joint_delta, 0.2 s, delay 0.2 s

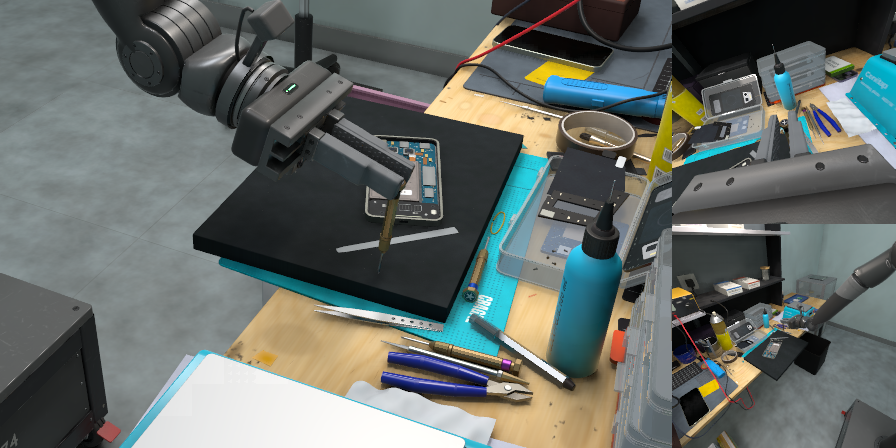R joints 11 47 7 102 -3 -41 -3, 837 -65 126, 96 -4 -29, -4 -100 0, 14. Camera 1056 -688 532, -32 76 -57, 91 42 4

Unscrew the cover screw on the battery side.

R501459498554505549500499
